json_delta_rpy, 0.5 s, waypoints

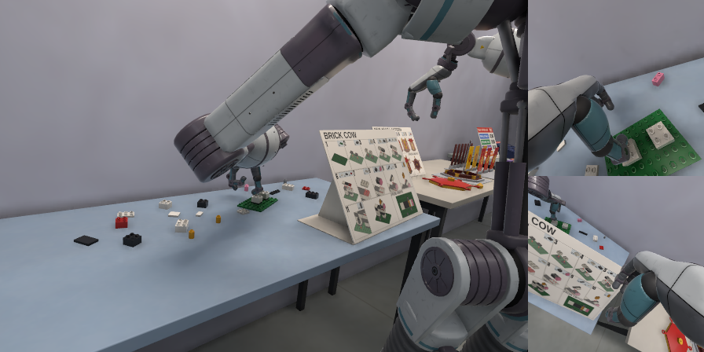R 594 -177 380, -17 -14 -98, 78 59 -22, 45, tips 21 26 153, 30 90 155, 5 91 154. L 612 451 41, 0 -1 -100, -49 -87 1, 39, tips 26 -15 141, 24 -95 139, 9 -54 93. Base. Camera -554 477 394, 97 -8 -24, -6 -99 9

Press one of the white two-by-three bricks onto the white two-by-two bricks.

{"right": {"position": {"x": -0.8, "y": -0.3, "z": 0.7}, "rotation": {"roll": 0.1, "pitch": -0.2, "yaw": -0.1}, "thumb": {"thumb_x": 0.2, "thumb_y": 0.5, "thumb_z": 0.0}, "index": {"index_x": 0.0, "index_y": -0.2, "index_z": 0.5}, "middle": {"middle_x": 0.0, "middle_y": -1.1, "middle_z": 0.2}}, "left": {"position": {"x": -71.4, "y": 42.6, "z": 18.6}, "rotation": {"roll": 1.0, "pitch": -0.5, "yaw": 6.6}, "grip": 0.29, "thumb": {"thumb_x": -2.3, "thumb_y": -4.4, "thumb_z": -3.1}, "index": {"index_x": -0.9, "index_y": -0.7, "index_z": 1.5}, "middle": {"middle_x": 0.0, "middle_y": 0.2, "middle_z": -0.4}}, "base": {"forward": -0.1, "left": -0.2, "turn_left": 0.0}}
